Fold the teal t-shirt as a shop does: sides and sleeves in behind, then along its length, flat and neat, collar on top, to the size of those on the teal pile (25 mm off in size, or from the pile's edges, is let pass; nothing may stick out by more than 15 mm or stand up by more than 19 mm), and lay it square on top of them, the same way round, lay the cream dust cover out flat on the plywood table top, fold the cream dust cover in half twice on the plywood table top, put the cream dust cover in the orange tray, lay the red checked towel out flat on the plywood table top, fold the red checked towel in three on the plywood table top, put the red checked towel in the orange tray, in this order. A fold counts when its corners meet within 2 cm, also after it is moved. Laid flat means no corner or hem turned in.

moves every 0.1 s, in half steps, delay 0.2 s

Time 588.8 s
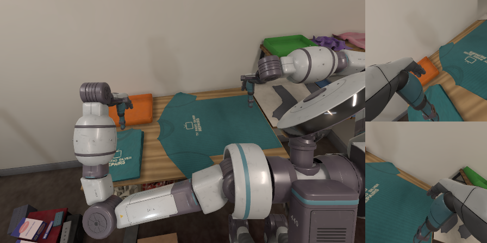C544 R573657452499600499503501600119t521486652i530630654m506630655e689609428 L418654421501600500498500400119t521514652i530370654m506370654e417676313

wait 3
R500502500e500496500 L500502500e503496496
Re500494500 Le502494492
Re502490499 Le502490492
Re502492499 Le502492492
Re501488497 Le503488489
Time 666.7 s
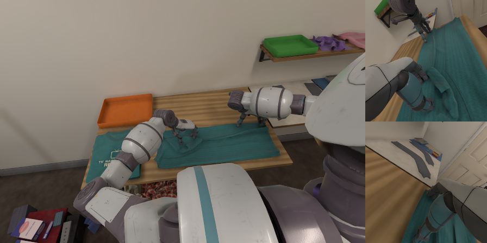C544 R586713454500600501600500509119t521488652i530628654m506628655e644627382 L492713429499600499417498444062t521483653i530401654m506401655e416655318

R499502482 L510500485
R499500482 L510500485
R499500482 L510500485
R499502482 L507502484
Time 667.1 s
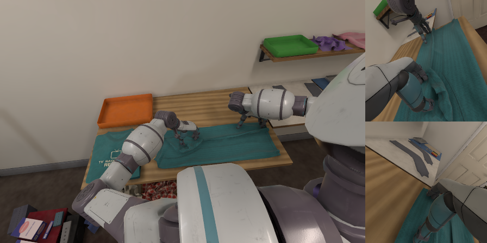C544 R586713450500600501600500509119t521488652i530628654m506628655e646628381 L494713426499600499417498444062t521483653i530401654m506401655e416655317

R500502484 L508500486
R499502482e508496498 L508500486
R499500482 L510500485
R500500484 L510500485
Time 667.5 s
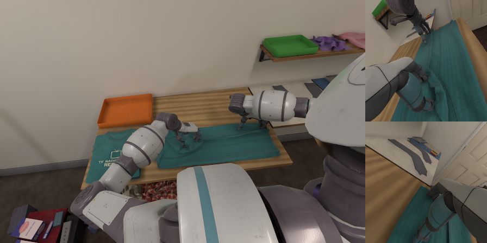C544 R586714447500600501600500509119t521488652i530628654m506628655e648628380 L495713423498600499417498444062t521483653i530401654m506401655e415656315

R498500485 L509500488
hold
hold
L500502500
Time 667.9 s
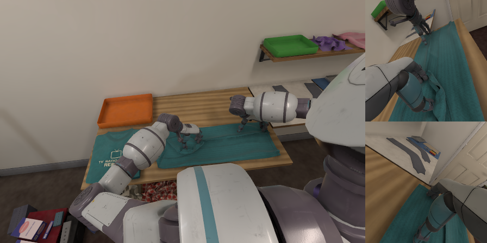C544 R586713444500600501600500509119t521488652i530628654m506628655e649628380 L497713421498600499417498444062t521483653i530401654m506401655e415656314

hold
hold
hold
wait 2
R500500496 L503500494
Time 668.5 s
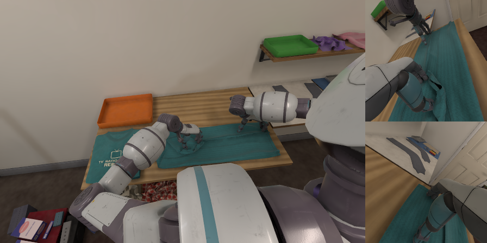C544 R586713444500600500600500509119t521488652i530628654m506628655e649628380 L497713421499600499417498444062t521483653i530401654m506401655e415656314

R500500488 L507500487
R501502486 L509500483
R499500487 L511498482
R500500488 L511498482
R500500488 L509500483
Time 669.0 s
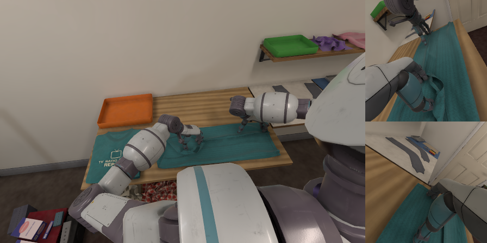C544 R586714442500600501600500509119t521488652i530628654m506628655e650629379 L498713418499600499417498444062t521483653i530401654m506401655e414656312

R499502487498500501500 L509500483
R499500487 L509500483
R499500487 L509500483
R499500487 L509500483
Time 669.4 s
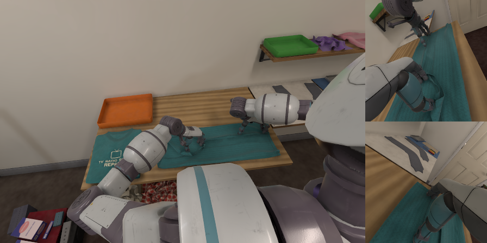C544 R586714439500600500600500509119t521488652i530628654m506628655e651629378 L500713415498600499417498444062t521483653i530401654m506401655e413656311

R499500487 L509500483
R499500487 L509500483
R500500488 L508500482
R500500488 L508500482
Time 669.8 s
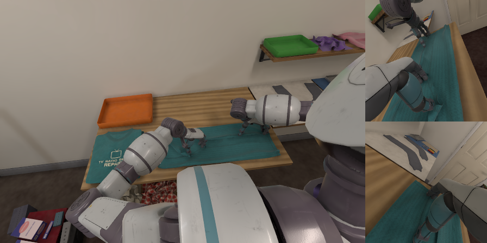C544 R586713437500600500600500509119t521488652i530628654m506628655e653630377 L502713412498600499417498444062t521483653i530401654m506401655e413657309

R500500488 L506500483502500499500
R499502489 L508500482
R499500489e503496501 L508500482
R499500489 L506500483
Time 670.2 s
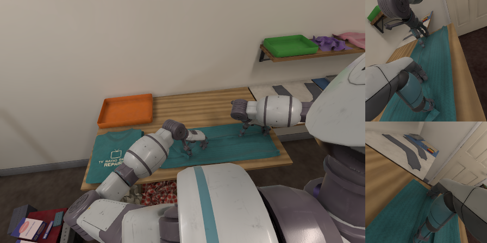C544 R586713434500600500600500509119t521488652i530628654m506628655e654630377 L504713408499600499417499444062t521483653i530401654m506401655e412657307

R500500488 L506500483
R500502488 L506500483
L505500488
hold
